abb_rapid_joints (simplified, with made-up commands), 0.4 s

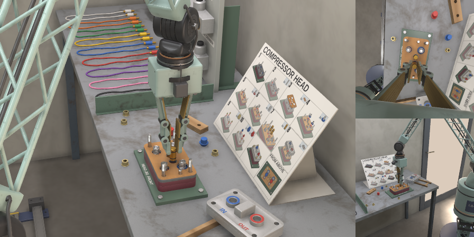R joints 85 35 113 0 33 -44, 93 -693 106, 0 0 -100, -65 -76 0, 16. Torso joints 99. Base. Camera -591 392 930, 45 -74 -50, -84 -54 3
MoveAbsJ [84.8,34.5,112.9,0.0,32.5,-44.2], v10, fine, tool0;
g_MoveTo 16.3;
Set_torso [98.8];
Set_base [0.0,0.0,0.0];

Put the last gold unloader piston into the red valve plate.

MoveAbsJ [84.8,34.7,113.0,0.1,32.3,-44.3], v10, fine, tool0;
g_MoveTo 0.0;
